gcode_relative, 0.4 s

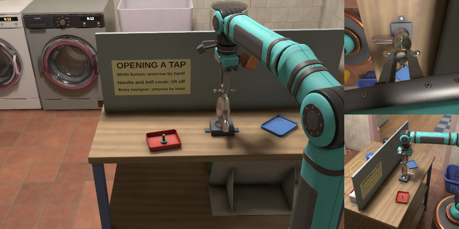R 596 -75 1044, 0 0 -100, 97 -23 0, 22. Camera -412 582 1646, 78 -35 -52, -42 -91 -2

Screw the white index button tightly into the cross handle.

G91 G1 X0.0 Y-0.2 Z-0.1 A0.0 B0.4 C-47.7 S12.9
